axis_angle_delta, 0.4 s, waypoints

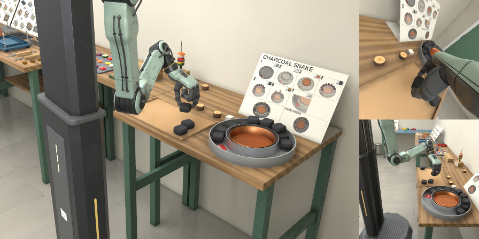R 478 127 88, 0 0 -100, 56 -83 0, 25, tips 19 25 149, 19 86 150, 8 52 79, -13 50 71. Base. Camera -647 -1196 836, 57 70 -43, 78 -63 3

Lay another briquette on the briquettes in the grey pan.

position: 5.0 -7.1 2.3; rotation: -0.02 -0.03 1.00 12.7; gripper: 1.2; thumb: 0.1 1.1 -0.2; index: 0.1 -1.1 -0.2; middle: 0.0 0.2 -0.3; ring: 0.0 0.1 -0.3
base: 0.0 0.0 0.0
